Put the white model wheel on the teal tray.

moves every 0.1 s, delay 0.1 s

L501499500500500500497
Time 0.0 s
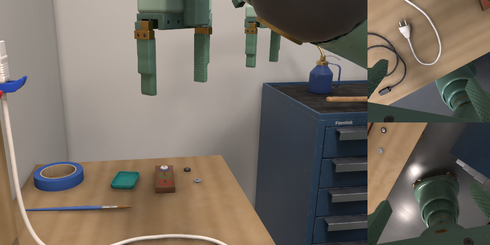C517 R543531466501600500561499579110e608482495 L492528382499600499561501579110e517495318

R501499500 L500501505500499500500
L499504513500498500492
L498508525500497501500
R500500500 L496512537501495502489
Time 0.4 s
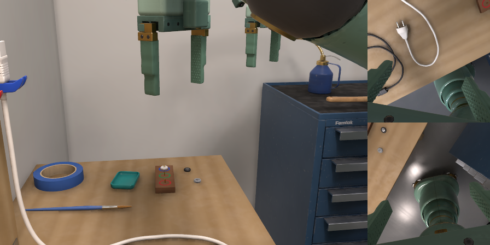C517 R543531466501600500561499579110e608482495 L491529384499600499560501580099e517494320

L495516545501493502500
L495519547501491502487
L496521548502491502500
L496522548502491503486
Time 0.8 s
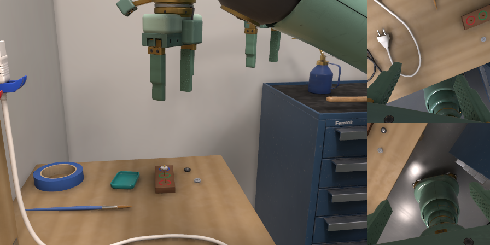C517 R543531466501600500561499579110e608482495 L489537404497600499551502586075e512492334

L495524547502491503500
L495526547502490503487
L495528546502490503500
L495529544502490503490
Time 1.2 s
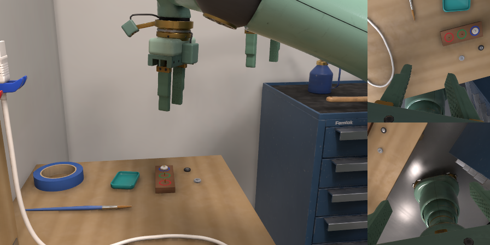C517 R543531466501600500561499579110e608482495 L488547424494600500538502592048e509494352

L496530543502490502500
L496531542502491502493
L495533541502491503500
L495535539502491503500
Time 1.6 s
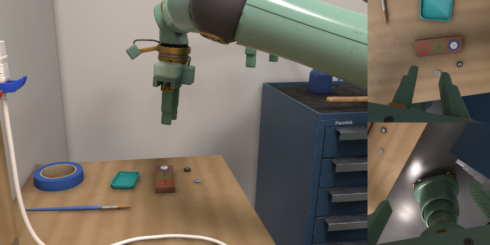C517 R543531466501600500561499579110e608482495 L486560443491600501525502597031e508499370

L496537534502492503500
L497537529502493503500
L498532520501494502500
L499523511501496502500
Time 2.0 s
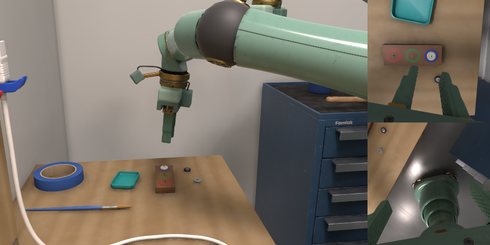C517 R543531466501600500561499579110e608482495 L485576456488599501514501599031e511509386

L499513504
hold
hold
hold
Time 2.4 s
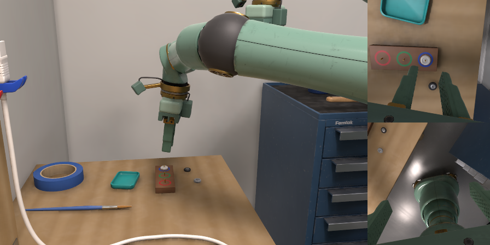C517 R543531466501600500561499579110e608482495 L484581458487599501511500599031e512513389

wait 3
L501498499
hold
hold
L500501500
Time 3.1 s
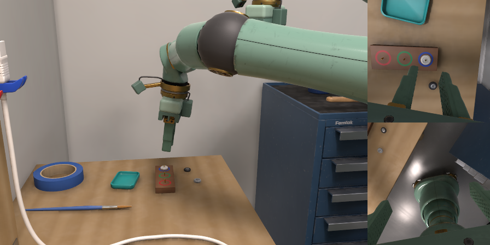C517 R543531466501600500561499579110e608482495 L484581458486599501511500599031e512513389

L496505498
L492509497
L492516497
L495521498
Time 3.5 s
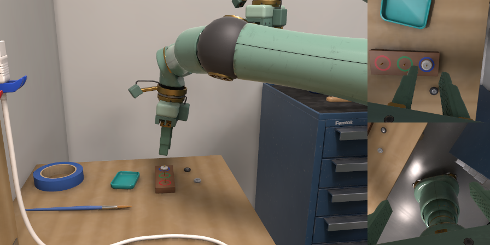C517 R543531466501600500561499579110e608482495 L482584457487599501511500599031e512515389

L498521499
L500517499
L501511500
L501506500
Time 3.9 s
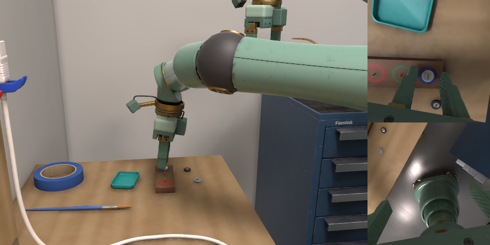C517 R543531466501600500561499579110e608482495 L481592457487599501511500599031e512520390

hold
hold
hold
L500499499500500500482
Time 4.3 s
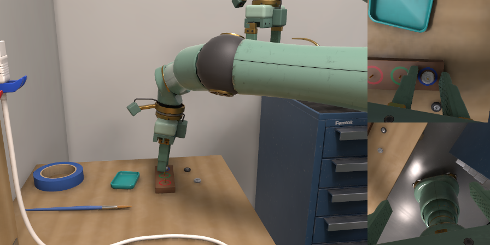C517 R543531466501600500561499579110e608482495 L481593457486599501511500599031e512521390

hold
hold
hold
L501500500500500500495
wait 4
L500494500
L499487499
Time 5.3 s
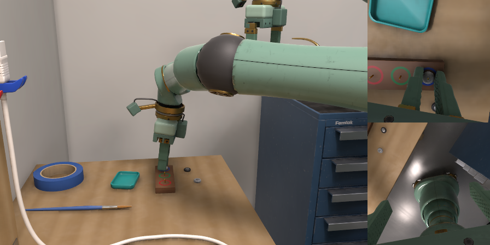C517 R543531466501600500561499579110e608482495 L481593457487599501511500599017e512521390

L495483497
L489484494
L476488488e499496495
L464492482e499500496
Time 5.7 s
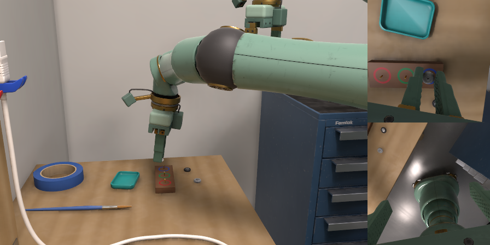C517 R543531466501600500561499579110e608482495 L479587456487599501512500599017e511518389

L460500480
L462508481
L472512486
L484511492
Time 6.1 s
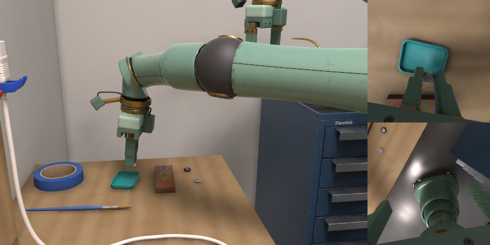C517 R543531466501600500561499579110e608482495 L462588447488599501511500599017e511522389

L494507496
hold
hold
L500499500
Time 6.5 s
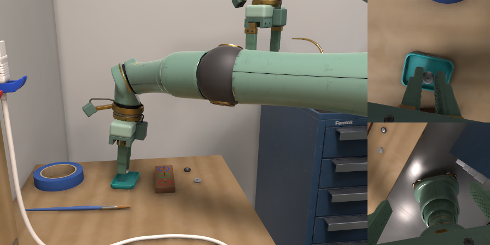C517 R543531466501600500561499579110e608482495 L459591446487599501511500599017e512525390

hold
hold
L502504499
L503509499
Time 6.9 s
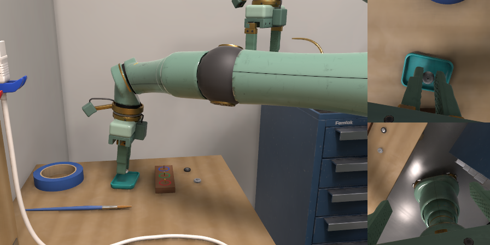C517 R543531466501600500561499579110e608482495 L459591446487599501511500599017e512525390

L502511499
L501510500501500500500
L501507500
L501504500
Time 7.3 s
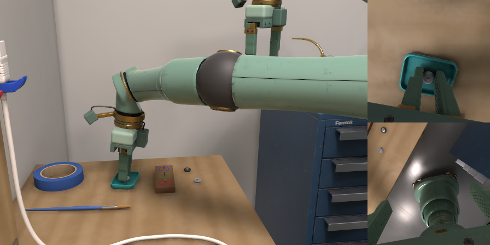C517 R543531466501600500561499579110e608482495 L460595446487599502511500599017e512527390

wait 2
L500500499
hold
L500500499500500500510
L500500500500500500508
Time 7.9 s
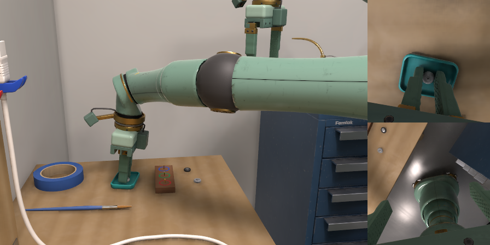C517 R543531466501600500561499579110e608482495 L460596446487599502511500599017e511528389

hold
L501499500
L501495499
L501489499
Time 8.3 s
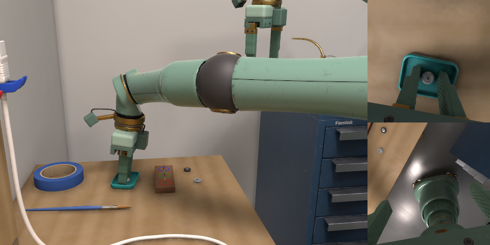C517 R543531466501600500561499579110e608482495 L460596446487599502511500599025e512528390

L501479499
L503468499
L506462498500500500520
L509461497
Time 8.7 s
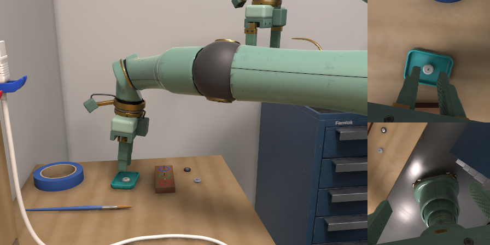C517 R543531466501600500561499579110e608482495 L460586445487599502511500599025e510523387

L510468496e497476489
L509478496
L506488497
L503495499
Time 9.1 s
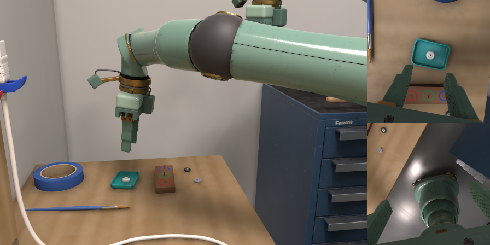C517 R543531466501600500561499579110e608482495 L464574444486599502511500599045e509513382

hold
hold
hold
hold
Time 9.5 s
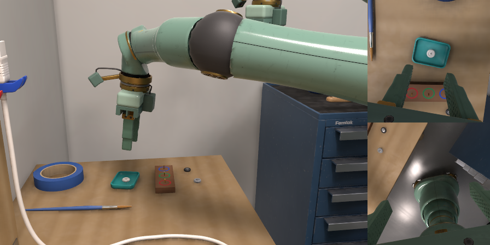C517 R543531466501600500561499579110e608482495 L464574444487599502511500599045e509513381

hold
hold
hold
hold
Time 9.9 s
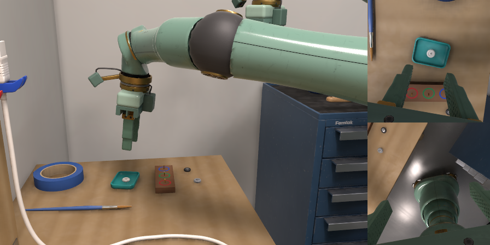C517 R543531466501600500561499579110e608482495 L464574444487599502511500599045e509513381

hold
hold
hold
hold
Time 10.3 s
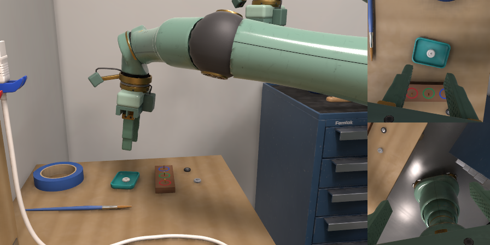C517 R543531466501600500561499579110e608482495 L464574444487599502511500599045e509513381

done
